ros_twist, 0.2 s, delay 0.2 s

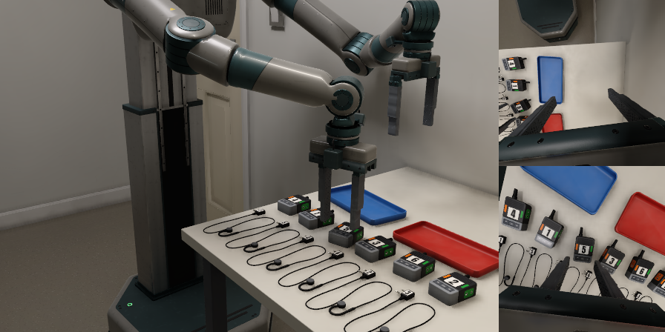R 755 -90 59, 0 0 -100, 98 19 0, 60. L 683 236 189, 0 0 -100, 0 100 0, 128. Camera 1460 -879 529, -75 58 -32, 62 78 -2

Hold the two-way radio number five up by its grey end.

right_twist: {linear: {x: 0.002, y: 0.002, z: -0.075}, angular: {x: 0.00, y: 0.00, z: 0.00}}
right_gripper: {position: 0.060}
left_twist: {linear: {x: 0.000, y: 0.000, z: 0.000}, angular: {x: 0.00, y: 0.00, z: 0.00}}
left_gripper: {position: 0.128}
